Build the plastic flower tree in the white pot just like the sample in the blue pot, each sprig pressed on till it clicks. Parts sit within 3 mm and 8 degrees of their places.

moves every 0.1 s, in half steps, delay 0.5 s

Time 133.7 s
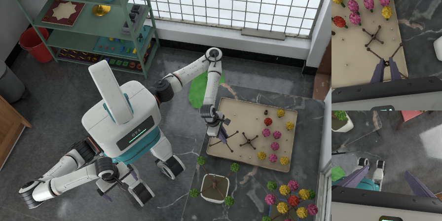C558 R404839354500600500423500436128e332786336 L522895432532594487463499407018e514829514

L480416429500528500500e513446440
L479420426498528499500e508448436
L479426421498528499500e504450432
L479430418499528502500e500452431
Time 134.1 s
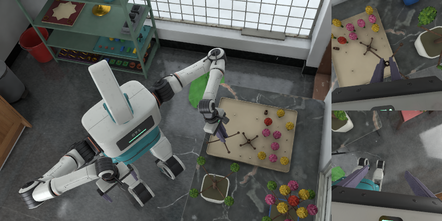C558 R404839354500600500423500436128e332786336 L519873421529594482446500416018e519819503

L476434415499526502500
L476438412498524499500
L475448407498522499500
L474458405498518499500
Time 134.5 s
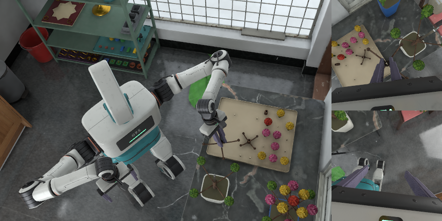C558 R404839354500600500423500436128e332786336 L514855405525594476429501429018e521807488

L475478410498510499500
L479502418497504500500e480484432
L488524450
L497532482
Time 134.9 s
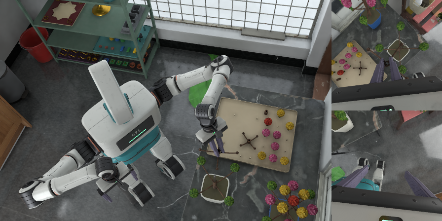C558 R404839354500600500423500436128e332786336 L509841386519594472417500444018e519798470

L501522498
L502508501
hold
hold
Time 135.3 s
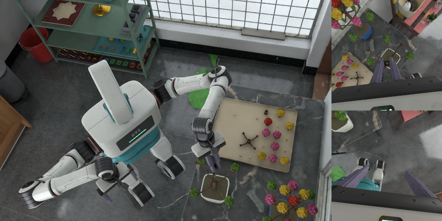C558 R404839353500600500423500436128e332786336 L504838367517594471413500450018e516794455

L500508500
L499514502500500497500
L499518502
L500518500
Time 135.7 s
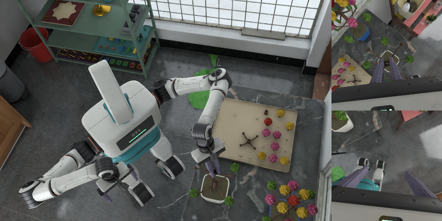C558 R404839354500600500423500436128e332786336 L504842366517594470413500450018e517796455

L502520501
L502520501
L500520500
L500518500
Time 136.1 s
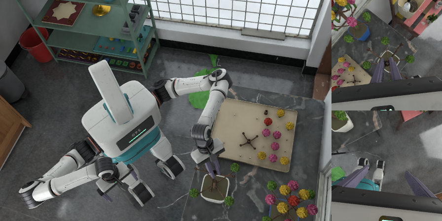C558 R404839354500600500423500436128e332786336 L504844366518594470413501450018e517797456

L500512500
hold
hold
hold
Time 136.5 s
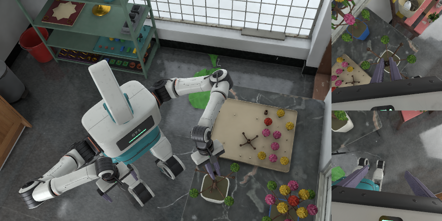C558 R404839354500600500423500436128e332786336 L504849366518594470413501450018e518798456

L500530500
L500560500
L500570500
L500564500
L500544500
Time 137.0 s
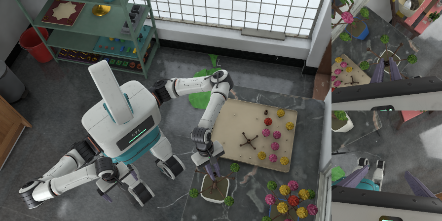C558 R404839354500600500423500436128e332786336 L504850366518594470413501450018e518799456

L500522500500500500512e502502501
L500508500
hold
hold
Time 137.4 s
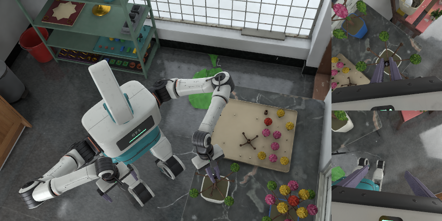C558 R404839354500600500423500436128e332786336 L504862366518594470413501450018e521805456

hold
hold
hold
hold
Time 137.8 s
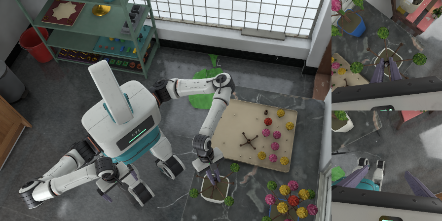C558 R404839354500600500423500436128e332786336 L504867366518594470413501450018e521805456

L494480510
L489458522
L493440536
L503434548500498500521
L532446555497494500500
L562466557496492499500
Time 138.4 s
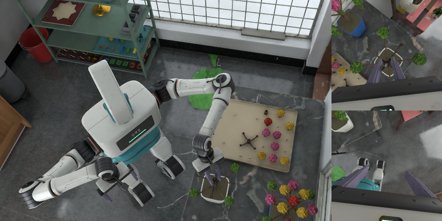C558 R404839354500600500423500436128e332786336 L504867366518594470413501450030e521805456

L582490553497492497500e508518570
L589508544497492497500e506524566
L592520538497490497500
L593528536495488496500
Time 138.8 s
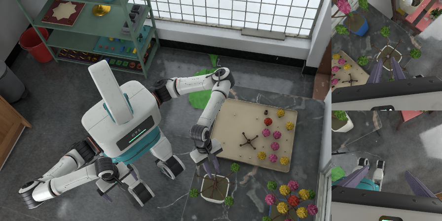C558 R404839354500600500423500436128e332786336 L504854375519593470414501449030e521802466

L593532533495488496500
L593534531495490496500
L590540528495490493500
L590542528495488493500
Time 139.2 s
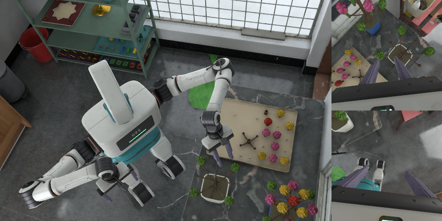C558 R404839354500600500423500436128e332786336 L522852386522592468417500444051e523807481

L588544527495488496500
L587548525495490496500e497520521
L584552523495492496500e497516519
L581556523495492496500e498518514
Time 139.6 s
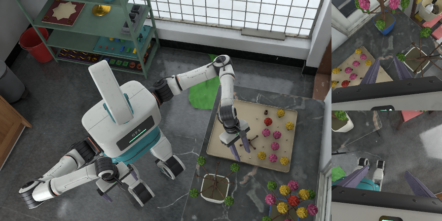C558 R404839354500600500423500436128e332786336 L542860393527590466422500438051e523815491

L577564522495492496500e500516506
L569568518497494495500e502518501
L552572513498496496500
L533572510
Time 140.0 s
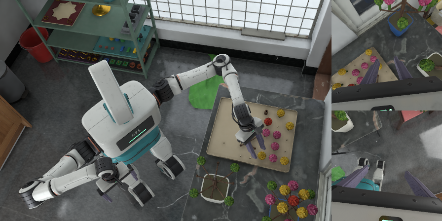C558 R404839354500600500423500436128e332786336 L561870399532588466427500432051e522820495

L517558504
L506540500
L500520500
hold
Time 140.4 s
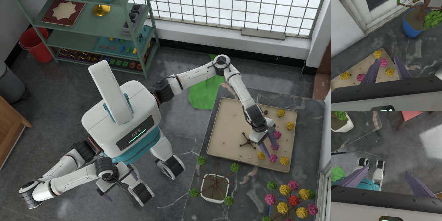C558 R404839354500600500423500436128e332786336 L577885404536587466431500428051e523824496

hold
hold
L498516499
L498536499
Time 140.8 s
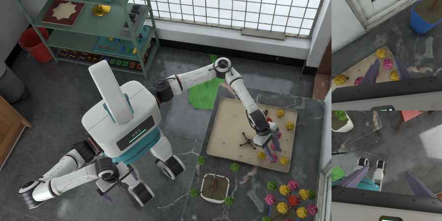C558 R404839354500600500423500436128e332786336 L581896405536587466431500428051e523827495

L501546498
L500546500
L498540499
L500530500
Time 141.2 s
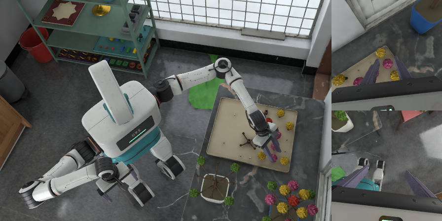C558 R404839354500600500423500436128e332786336 L580897405536586465431500428051e523827495

L502516501
L500504500
hold
L499500502500500503460
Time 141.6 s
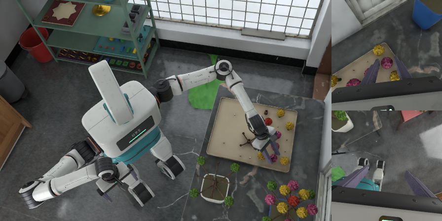C558 R404839354500600500423500436128e332786336 L580907405536587465431500428051e524829493

L500500500499500502460
L500500500500500500460
hold
L500500500500500500490
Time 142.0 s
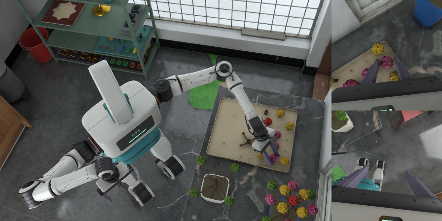C558 R404839354500600500423500436128e332786336 L580909405536586465431500428051e524830493

L500500500500500500490
L500500500500500500490
hold
hold
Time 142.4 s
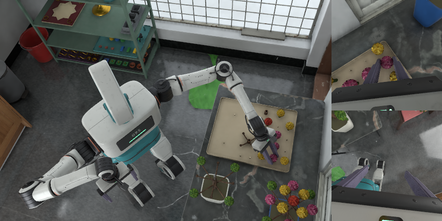C558 R404839354500600500423500436128e332786336 L580909405536587465431500428040e524830493

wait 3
L500478500
L497452497
L484430488
L469420475e500476497
L454420465e501468490
L445424457e503472481
L439430455500502500500
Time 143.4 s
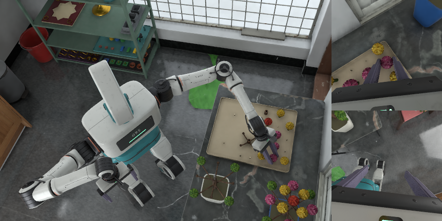C558 R404839354500600500423500436128e332786336 L580906405536587465431500428040e523829494

L436434452
L433436449
L431438448502502501500
L431440448
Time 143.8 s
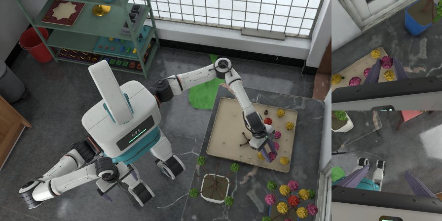C558 R404839354500600500423500436128e332786336 L572889399536587465431500428040e524823492

L433442446500502500500
L430444447e495460448
L430444447e492458445
L430446447e489460440
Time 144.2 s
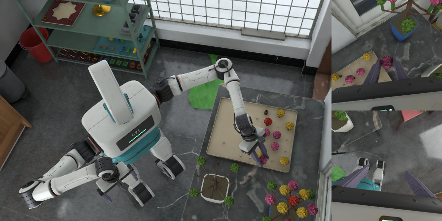C558 R404839354500600500423500436128e332786336 L558874388536586465430500428040e524818485

L428450445499502502500e484462439
L431456448
L440464453
L461492471
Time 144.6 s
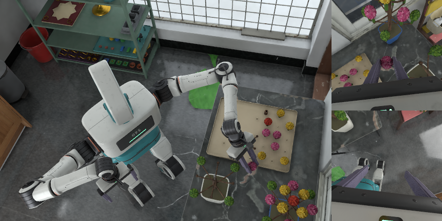C558 R404839354500600500423500436128e332786336 L543861376536586465430500429040e524809473

L482516487
L495518496
hold
hold
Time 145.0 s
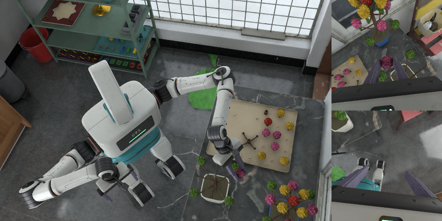C558 R404839354500600500423500436128e332786336 L528851364535587464429500430040e520802460

hold
L502508501
L502514501
L500516500
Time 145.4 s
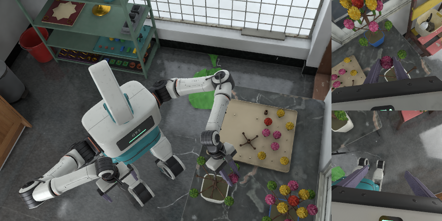C558 R404839354500600500423500436128e332786336 L524852361535586464429499430040e520802458

L500514500
L500514500502500501500
L500512500
L501512498502500504500
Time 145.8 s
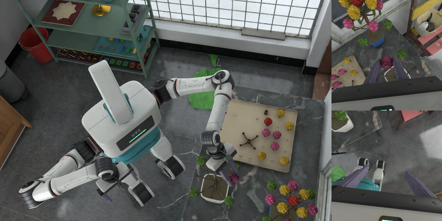C558 R404839354500600500423500436128e332786336 L524854362535587464429499430040e520803458

L501512498502500507500
L501508498
hold
hold
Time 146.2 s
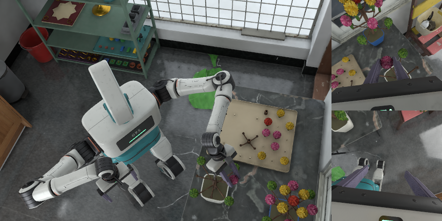C558 R404839354500600500423500436128e332786336 L524857362534587465429499430040e521804458

L502508501502500504500
L502514501502500507500
L500520500502500507500
L500524500503500505500
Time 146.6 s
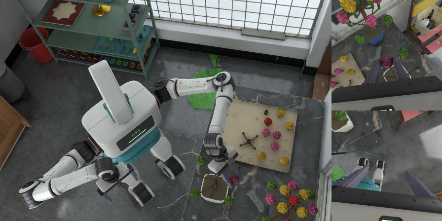C558 R404839354500600500423500436128e332786336 L524858361532588465429498430040e521805457

L499526502503500505500
L499528502
hold
L497524503
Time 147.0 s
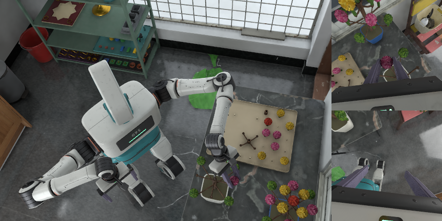C558 R404839354500600500423500436128e332786336 L525859361529589465429495430040e521806458

L499512502503500500500
L499498502501500496500
L495488503499500486500
L493482502496500478500
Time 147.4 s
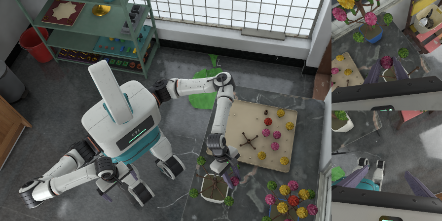C558 R404839354500600500423500436128e332786336 L525860361528590465429494430040e522807458

L496486502496500483500
L497492500
L500498500
hold
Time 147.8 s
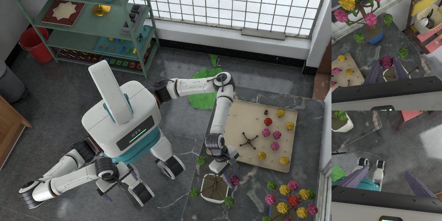C558 R404839353500600500423500436128e332786336 L524859361533588464429498430040e521806458

L500500500
L503506500502500510500
L504514498504500517511
L504510498502500513500
hold
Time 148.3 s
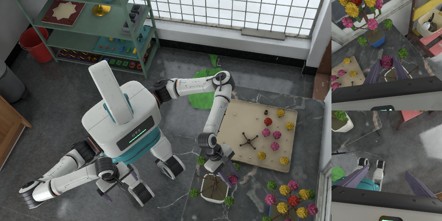C558 R404839354500600500423500436128e332786336 L524857362539584463429502430040e521804458

L500500500500500500500
hold
hold
hold
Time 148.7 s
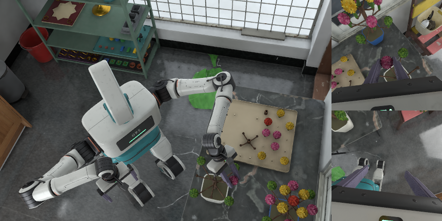C558 R404839354500600500423500436128e332786336 L524859361532588465429497430040e521806458

hold
L492480509
L486458522e496476517
L499446544
L521450561500498500500
L547472570
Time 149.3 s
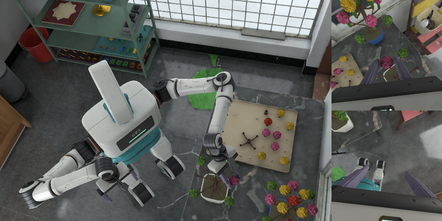C558 R404839354500600500423500436128e332786336 L524859361532588465429497430051e521806458

L567496572501498498500
L579516571501496498500
L580528570501494498500
L578536566501494498500
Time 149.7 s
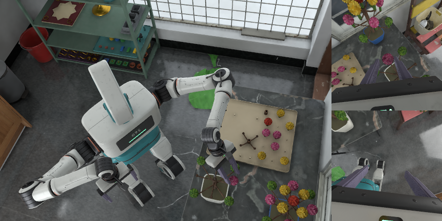C558 R404839354500600500423500436128e332786336 L524850368532588464429497429051e521802466

L576542561501496498500e497532561
L578546560500496497500e494530556
L576548559500494497500
L575554557500494497500
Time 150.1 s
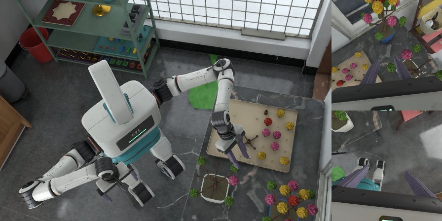C558 R404839354500600500423500436128e332786336 L539849384533588465431498428051e523809482

L572558555501496498500
L570562553501496498500
L570566550500494497500
L566570549
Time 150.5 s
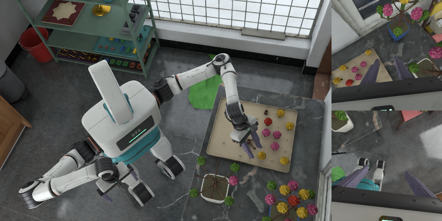C558 R404839354500600500423500436128e332786336 L555859398536587466433499426051e522817495

L561572545
L554572539500498500500
L542572531
L522560517
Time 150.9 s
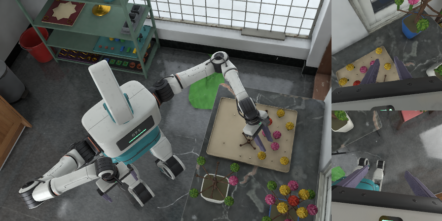C558 R404839354500600500423500436128e332786336 L571872410537587468436499423051e520823503

L508542507
L500522500
hold
hold
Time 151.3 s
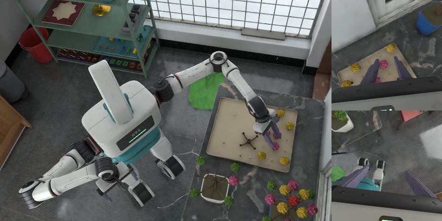C558 R404839354500600500423500436128e332786336 L584888420538587469437499422051e519827505

hold
hold
L500516500500500497500
L502534501
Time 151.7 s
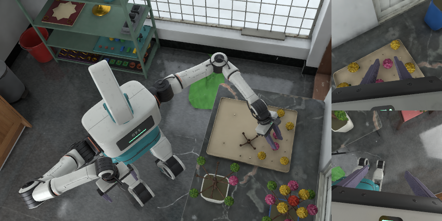C558 R404839354500600500423500436128e332786336 L586896421538587469437500422051e519828505

L502546501e502502491
L500546500e501498490
L500540500
L500530500
L500516500
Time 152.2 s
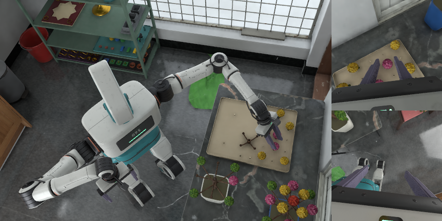C558 R404839354500600500423500436128e332786336 L586899421540586469437500422051e519829505

L500504500
hold
L498500499500500500460
L500500500500498500460
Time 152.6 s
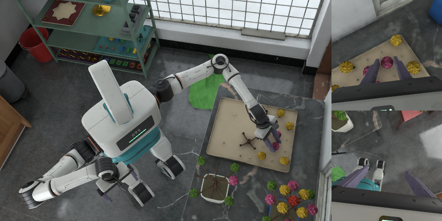C558 R404839354500600500423500436128e332786336 L586908421540586469437500422051e520829503

L500500500500500500460
L500500500500500500460
L500500500500500500490
L500500500500500500490
L500500500500500500490
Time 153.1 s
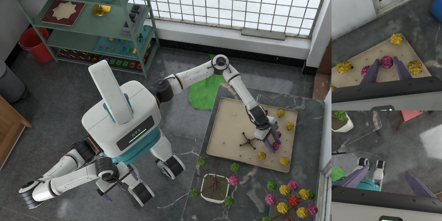C558 R404839354500600500423500436128e332786336 L586909421540586469438500422051e520829503

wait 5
L498476499
L494452498
L480432493
L462424483
L444426475
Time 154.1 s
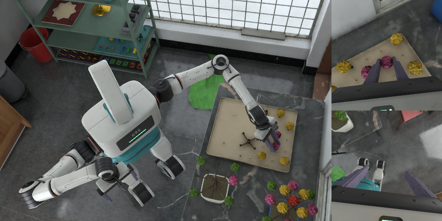C558 R404839354500600500423500436128e332786336 L586909421540586469438500422040e520829503

L433430471502502501500
L428434467
L424440466
L421444466
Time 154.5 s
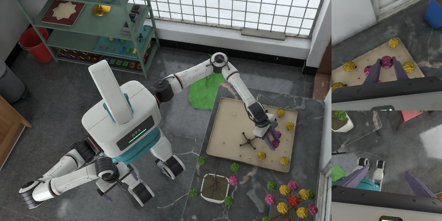C558 R404839354500600500423500436128e332786336 L581896419540586469438500422040e519828506

L420444464500502500500
L419446462e508470475
L419448462e510468467
L418450463e511472460
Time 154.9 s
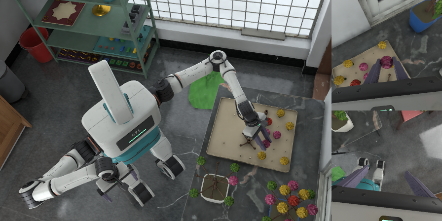C558 R404839354500600500423500436128e332786336 L566881412540586469437501422040e519826506

L417452465500502503500e508464454
L418450463
L417452462500502500500
L415456460
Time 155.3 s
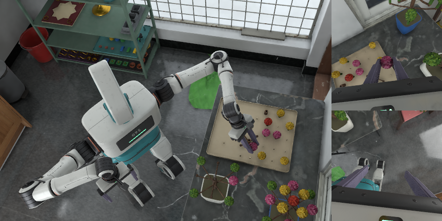C558 R404839354500600500423500436128e332786336 L548869404540586468437501423040e521820500

L417456462
L420462464
L428474469
L453496481
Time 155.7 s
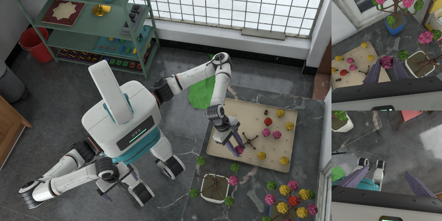C558 R404839354500600500423500436128e332786336 L530858396540586468436501423040e522812489

L481516491e499494492
L497518497
hold
L500502500
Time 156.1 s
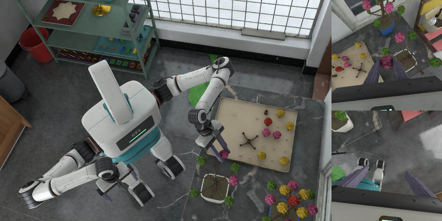C558 R404839354500600500423500436128e332786336 L512850388540586468436501423040e521803475

hold
hold
L500508500
L500514500
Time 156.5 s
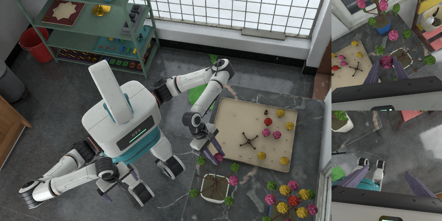C558 R404839354500600500423500436128e332786336 L510852387539586468436501423040e521802473

L500516500
L499514502
L499514502
L500514500497500500500
L500514500493500502500
